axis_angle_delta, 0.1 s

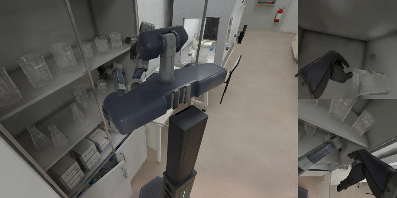R 421 -76 1504, 0 0 -100, 100 0 0, 96, tips 15 -12 123, 21 106 124, 4 106 125, -13 107 122, -28 104 102. L 747 89 1295, 38 57 -73, -92 28 -26, 7, tips 15 -31 124, 15 -63 125, 6 -44 74, -10 -40 66, -22 -39 60. Camera -399 364 1934, 66 -42 -62, -56 -83 -4

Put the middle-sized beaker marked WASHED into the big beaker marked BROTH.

right position: 0.0 0.0 0.0
left position: 0.0 0.2 -0.6; rotation: 0.35 0.93 0.00 1.5; gripper: 0.7; thumb: 0.0 0.0 0.0; index: 0.0 0.0 0.0; middle: 0.0 0.0 0.0; ring: 0.0 0.1 -0.1; little: 0.0 0.0 0.0
